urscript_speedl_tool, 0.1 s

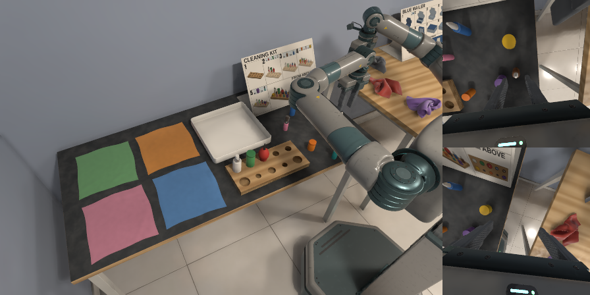R 620 812 1203, 0 100 0, 83 0 56, 128. L 548 887 1029, 0 100 -1, 90 0 43, 49. Base. Camera 1810, -3 75 66, 100 4 0

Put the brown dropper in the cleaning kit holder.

speedl(in_tool([0.000, 0.000, 0.000, 0.00, 0.00, 0.00]), a=5) # right
rq_move(0) # right
speedl(in_tool([0.001, -0.001, 0.134, 0.00, 0.00, 0.00]), a=5) # left
rq_move(157) # left
set_base([0.000, 0.000, 0.00])
